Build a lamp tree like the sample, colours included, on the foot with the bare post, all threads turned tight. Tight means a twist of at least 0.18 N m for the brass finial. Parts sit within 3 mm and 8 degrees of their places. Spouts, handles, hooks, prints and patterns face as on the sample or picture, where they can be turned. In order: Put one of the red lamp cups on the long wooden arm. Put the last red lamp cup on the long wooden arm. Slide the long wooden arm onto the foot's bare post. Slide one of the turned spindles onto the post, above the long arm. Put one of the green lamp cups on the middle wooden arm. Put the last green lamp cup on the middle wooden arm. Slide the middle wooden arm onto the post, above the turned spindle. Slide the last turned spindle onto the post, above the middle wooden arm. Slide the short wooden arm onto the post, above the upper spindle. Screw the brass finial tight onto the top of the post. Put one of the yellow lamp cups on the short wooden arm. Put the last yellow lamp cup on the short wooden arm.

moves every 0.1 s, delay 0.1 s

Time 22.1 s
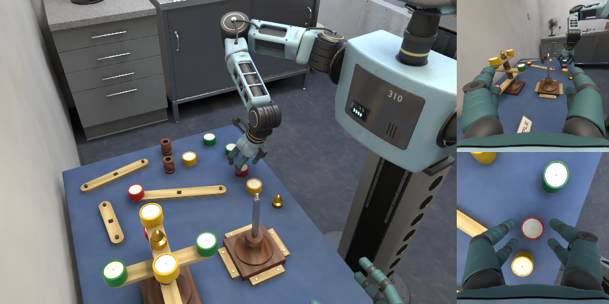C541 R510692459478594526576500565050t519467631i519533631m481533631r481466631e505610513 L542639323436507577577513562112t519566631i519434631m481434631r481566631e635650328

R499517503e500514500
R499512503e500514503
hold
hold
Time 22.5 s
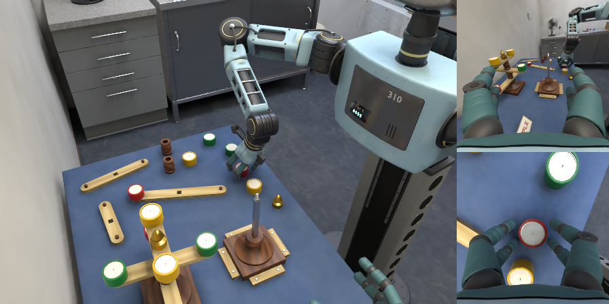C541 R509698460478594526576500565050t519467631i519533631m481533631r481466631e505614513 L542639323436507577577513562112t519566631i519434631m481434631r481566631e635650328

hold
hold
Rt500512500i500488500m500488500r500512500
hold
Rt500512500i500488500m500488500r500512500
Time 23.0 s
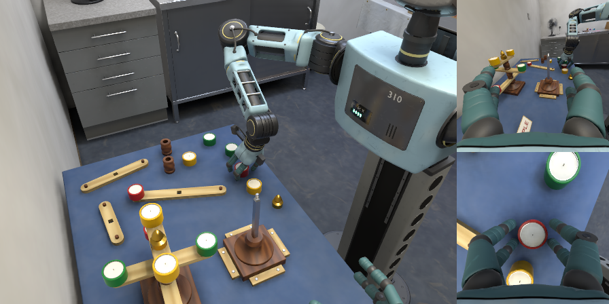C541 R509698460478594526576500565039t519473631i519528631m481529631r481471631e505614514 L542639323436507577577513562112t519566631i519434631m481434631r481566631e635650328

Rt500505499i500492498m500492498r500508498
Rt500512495i500480492m500480492r500520492
Rt500520491i500469485m500469485r500531485
R500498500t500518492i500471487m500471487r500529487
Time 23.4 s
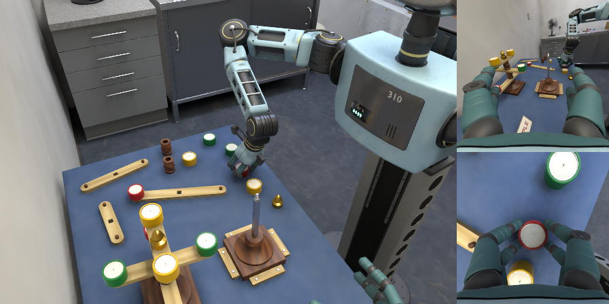C541 R509698460478594526576500565026t519479630i519522631m481522631r481478631e505614514 L542639323436507577577513562112t519566631i519434631m481434631r481566631e635650328

R500493500i500472487r500529487
R498488498i500471486m500470486r500530486
R496484495t499517494
R492483491500497500500
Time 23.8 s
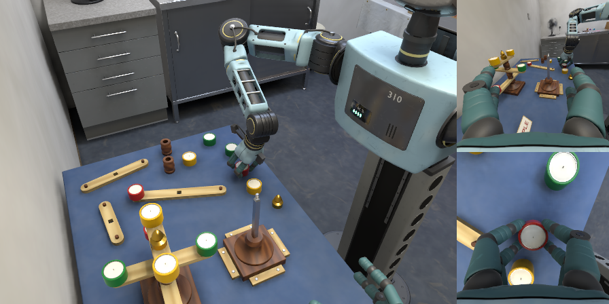C541 R509695459478594526576500565023t519481629i519520630m481522630r481478631e505613514 L542639323436507577577513562112t519566631i519434631m481434631r481566631e635650328

R490485488500493499500
R488488486499487499500
R488491485499483498500
R487494485498480498500
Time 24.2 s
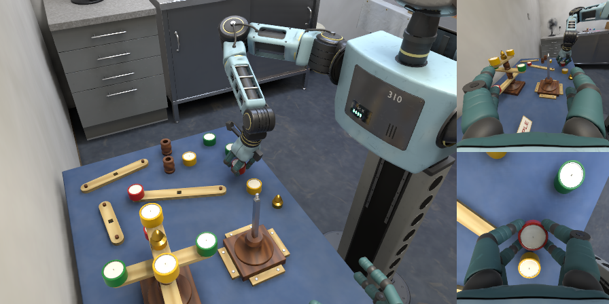C541 R505690455477595523569499572023t519481629i519520630m481522630r481478631e505611513 L542639323436507577577513562112t519566631i519434631m481434631r481566631e635650328

R486496484498479498500
R486498484498479498500t499518493i500470485m500468484r500532484
R486499484498479498500t499520491i500466482m500465481r500535481
R486500484498478498500t499521491i500465481m500463480r500537480e499494495
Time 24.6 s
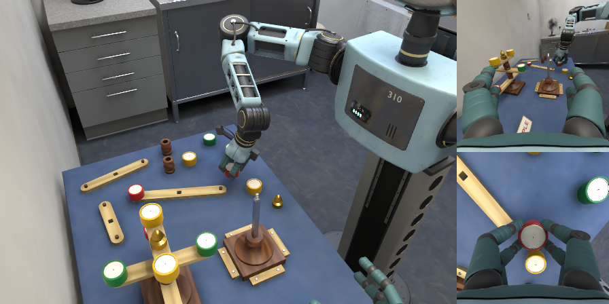C541 R500689449475596515549499587023t519481629i519520630m481522630r481478631e504610512 L542639323436507577577513562112t519566631i519434631m481434631r481566631e635650328

R486500484498478498500t499522490i500463479m500462478r500539478e499496496
R486501485498480498500e499497495
R488502486499483498500
R490502489499487499500
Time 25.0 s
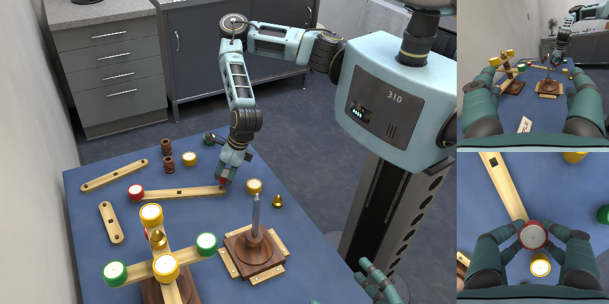C541 R495690443475597507525499597022t519481629i519520630m481521630r481478630e504609510 L542639323436507577577513562112t519566631i519434631m481434631r481566631e635651328

hold
hold
hold
hold
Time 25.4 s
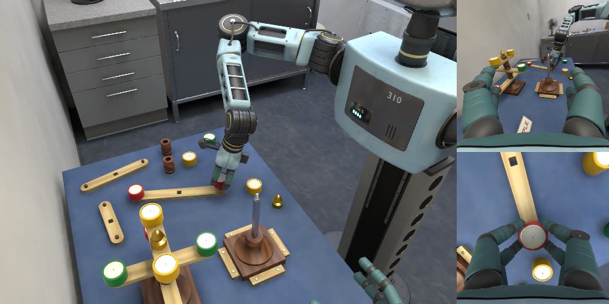C541 R492690440475597504517500599022t519481629i519520630m481521630r481478630e504609509 L542639323436507577577513562112t519566631i519434631m481434631r481566631e635651328

R500502500500500498500
R499504499500500497500
R499505499
R500506500
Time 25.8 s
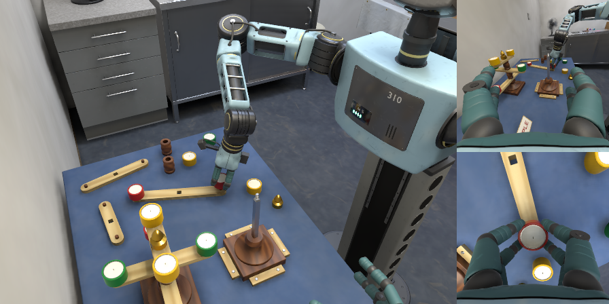C541 R492691440477597504516499599022t519481629i519520630m481521630r481478630e503610509 L542639323436507577577513562112t519566631i519434631m481434631r481566631e635651328

R501506501
R501506501
R501505501
R500505501
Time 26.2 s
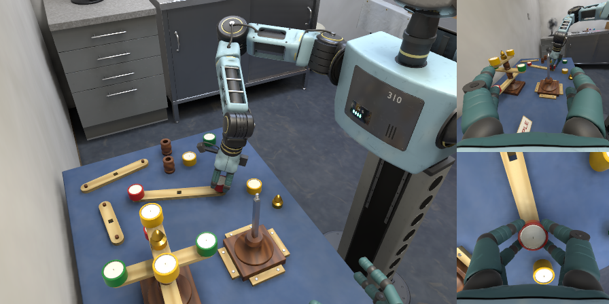C541 R492693440478597504516499599022t519481629i519520630m481521630r481478630e503610508 L542639323436507577577513562112t519566631i519434631m481434631r481566631e635651328

R501506501
R501507501
R501508501
R501509501
